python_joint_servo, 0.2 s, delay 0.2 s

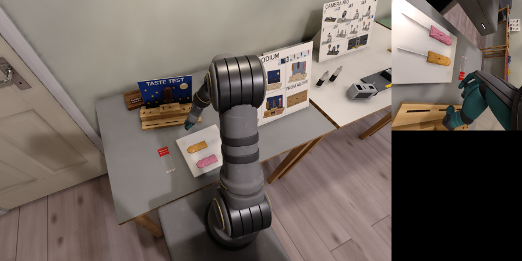R joints 8 28 -11 109 43 58 172, 461 -35 101, 54 7 -84, -60 74 -32, 28, tips 13 11 90, 13 67 91, 5 36 62. Torso joints 541. Base. Head -23 55. Camera 6 131 722, 52 -22 -82, -39 -92 0
arm.servo_j([0.140, 0.486, -0.197, 1.898, 0.744, 1.019, 3.001])
arm.gripper.move(0.028)
arm.move_thumb(0.013, 0.011, 0.090)
arm.move_index(0.013, 0.067, 0.091)
arm.move_middle(0.005, 0.036, 0.062)
torso.move(0.541)
base.move(0.000, 0.000, 0.000)
head.move(-0.398, 0.968)

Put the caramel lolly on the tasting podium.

arm.servo_j([-0.288, 0.645, -0.606, 1.777, 0.418, 1.242, 3.028])
arm.gripper.move(0.029)
arm.move_index(0.014, 0.067, 0.092)
arm.move_middle(0.005, 0.037, 0.062)
head.move(-0.395, 0.965)
